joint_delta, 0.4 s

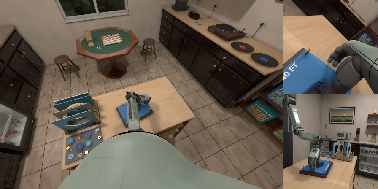R joints 0 20 65 -39 -72 73, 664 -115 59, 1 -5 -100, 41 -91 5, 65, tips 18 13 149, 31 98 150, 8 97 150, -14 52 68. Torso joints 801. Base. Camera 103 -11 972, 59 -9 -80, -15 -99 0

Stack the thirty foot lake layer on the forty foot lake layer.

R500492583513440452503t501499500i500502500m500503500r500496511 B500500500
